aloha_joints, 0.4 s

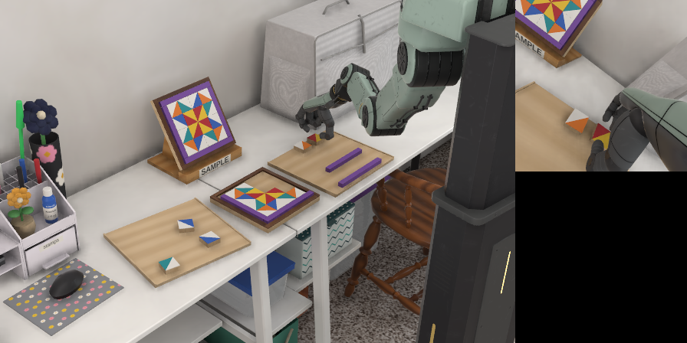R joints 33 40 47 26 -61 -47, 728 -304 39, -1 1 -100, 99 12 0, 26, tips 22 25 129, 22 88 131, 8 53 89, -13 49 79. Torso joints 624. Base. Camera -896 1241 1283, 66 -54 -53, -63 -78 1
[0.571, 0.700, 0.827, 0.461, -1.058, -0.825, 0.23, 0.022, 0.025, 0.129, 0.022, 0.088, 0.131, 0.008, 0.053, 0.089, -0.013, 0.049, 0.079, 0.624, 0.000, 0.000, 0.000]

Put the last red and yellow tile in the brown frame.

[0.576, 0.754, 0.700, 0.483, -0.987, -0.870, 0.23, 0.022, 0.025, 0.129, 0.022, 0.088, 0.131, 0.008, 0.052, 0.089, -0.013, 0.049, 0.079, 0.624, 0.000, 0.000, 0.000]
